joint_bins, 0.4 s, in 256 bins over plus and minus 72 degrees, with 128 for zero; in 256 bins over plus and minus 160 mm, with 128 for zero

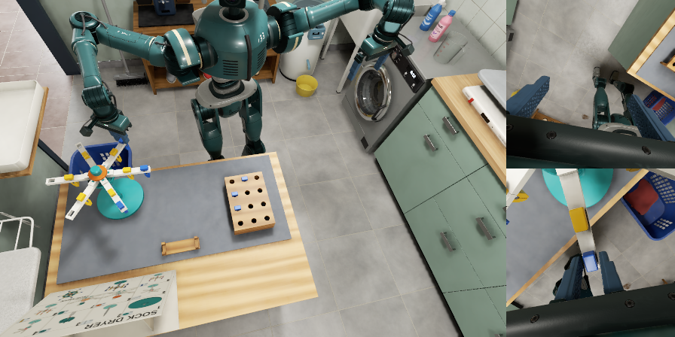R joints 76 135 -78 128 -81 85 42, 150 -514 240, 1 0 -100, -74 -67 0, 25. L joints 139 53 -110 93 120 -109 39, 414 302 463, 0 0 -100, 0 -100 0, 110. Torso joints 481. Base. Camera 847 -429 1070, -39 29 -87, 49 87 7

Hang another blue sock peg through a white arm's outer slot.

128 122 141 127 134 138 127 78 128 128 128 128 128 128 128 255 128 128 128 128
